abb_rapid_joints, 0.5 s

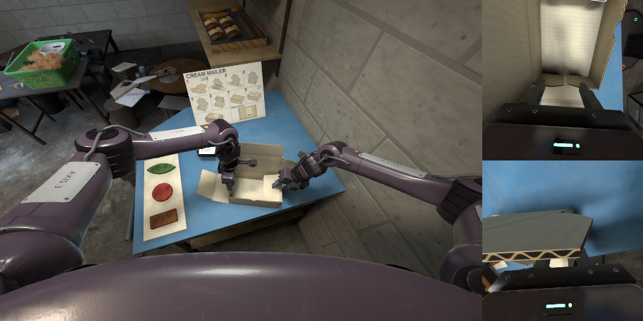R joints 53 51 -83 91 -52 -5 127, 453 -165 72, 5 39 -92, -11 -91 -39, 42. L joints 70 15 -99 72 -70 -15 50, 480 41 82, 1 0 -100, -99 12 -1, 68. Torso joints 865. Base. Head 0 56. Camera 126 -3 764, 56 0 -83, 0 -100 0
T_ROB_R: MoveAbsJ [52.5,50.8,-82.6,91.0,-51.9,-5.4,127.0], vmax, fine, tool0;
T_ROB_R: g_MoveTo 42.2;
T_ROB_L: MoveAbsJ [69.8,14.7,-98.6,72.4,-70.1,-14.9,49.8], vmax, fine, tool0;
T_ROB_L: g_MoveTo 68.0;
Set_torso [864.9];
Set_base [0.0,0.0,0.0];
Set_head [0.0,55.9];

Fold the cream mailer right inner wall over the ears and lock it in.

T_ROB_R: MoveAbsJ [53.6,43.4,-92.1,96.2,-44.4,-42.6,132.5], vmax, fine, tool0;
T_ROB_R: g_MoveTo 42.1;
T_ROB_L: MoveAbsJ [69.2,14.5,-99.1,72.0,-69.7,-15.0,49.5], vmax, fine, tool0;
T_ROB_L: g_MoveTo 68.1;
Set_base [0.0,-0.2,0.0];
Set_head [-0.1,55.9];
